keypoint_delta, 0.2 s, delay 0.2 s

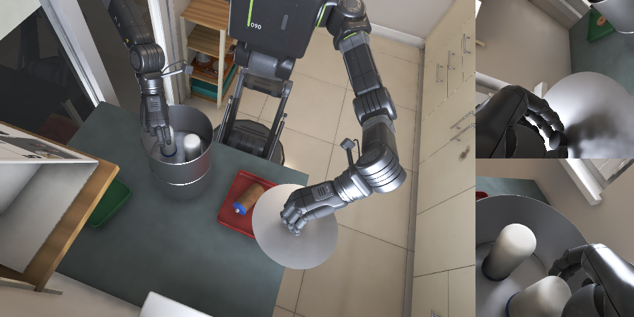R -155 761 499, -1 100 1, 17 1 -98, 56, tips 15 11 124, 24 82 125, 6 82 125, -10 40 66, -21 40 59. L 203 665 209, -7 95 -29, 100 9 4, 16, tips 13 -32 124, 21 -62 125, 4 -64 125, -12 -59 122, -28 -61 109. Base. Camera 1028, 8 87 48, 100 -9 0

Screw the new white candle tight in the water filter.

R499499499464501480540500518t500500500i500499500m500500500r500500500l500500500 L500500500485498500515500501t502485495i500509497m500505498r500500500l500500500 B500500500
